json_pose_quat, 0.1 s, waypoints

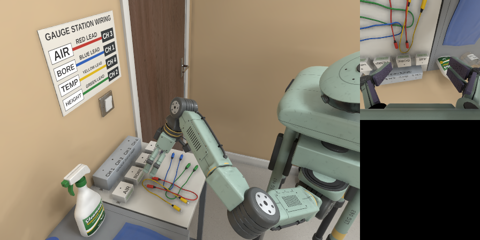R 433 -512 168, 28 -30 -91, 94 29 19, 120. Base. Camera 933 -78 780, -70 -46 -54, -55 83 0
{"arm": {"position": [0.433, -0.512, 0.168], "rotation": [0.208, 0.596, 0.775, -0.036], "gripper": 0.120}, "base": [0.000, 0.000, 0.000]}

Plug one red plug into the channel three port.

{"arm": {"position": [0.393, -0.533, 0.138], "rotation": [0.085, 0.595, 0.799, -0.020]}}
